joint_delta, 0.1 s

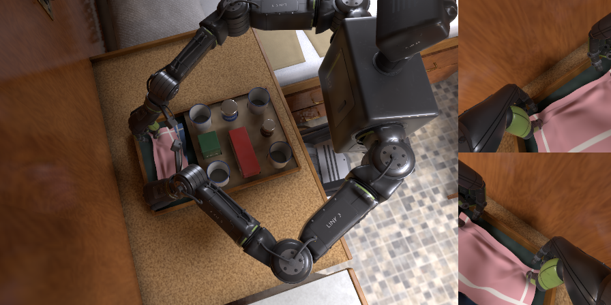R joints 83 12 -87 61 67 -55 40, 648 11 29, -5 12 -99, 96 29 -2, 6, tips 15 31 124, 15 62 125, 7 43 73, -10 41 63, -21 39 58. L joints 80 41 -84 89 53 -65 65, 615 190 31, 2 -11 -99, -99 -15 0, 8, tips 15 -31 124, 15 -63 125, 6 -44 73, -10 -40 63, -22 -40 57. Torso joints 373. Base. Camera 428 395 969, -3 -32 -95, -100 9 0

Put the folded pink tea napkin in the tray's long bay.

R511496508493509488490501t500500500i500500500m500500500r500500501l500500501 L512500507499512488490499t500500500i500500501m500500500r500500501l500500501 B500500500
